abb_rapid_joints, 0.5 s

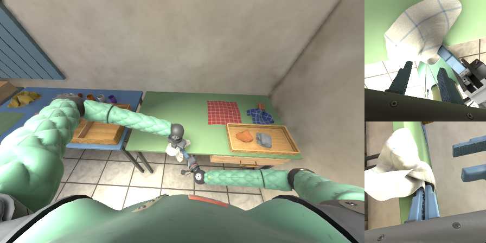R joints 24 39 -93 106 -78 -53 25, 507 -9 820, 86 51 -8, 6 4 100, 2. L joints 69 32 -112 118 57 -71 66, 505 33 890, 0 0 -100, -50 -87 0, 45. Torso joints 916. Base. Head 0 52. Camera 137 -1 1668, 61 0 -79, 0 -100 0
T_ROB_R: MoveAbsJ [24.4,39.3,-93.1,105.7,-78.1,-53.4,25.0], vmax, fine, tool0;
T_ROB_R: g_MoveTo 1.8;
T_ROB_L: MoveAbsJ [68.8,32.1,-111.9,118.1,56.7,-71.4,65.6], vmax, fine, tool0;
T_ROB_L: g_MoveTo 45.2;
Set_torso [916.0];
Set_base [0.0,0.0,0.0];
Set_head [0.0,52.1];

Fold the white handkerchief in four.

T_ROB_R: g_MoveTo 0.4;
T_ROB_L: MoveAbsJ [69.3,32.1,-112.2,118.4,57.0,-71.3,65.8], vmax, fine, tool0;
Set_base [-0.2,0.2,0.0];
Set_head [0.2,52.0];
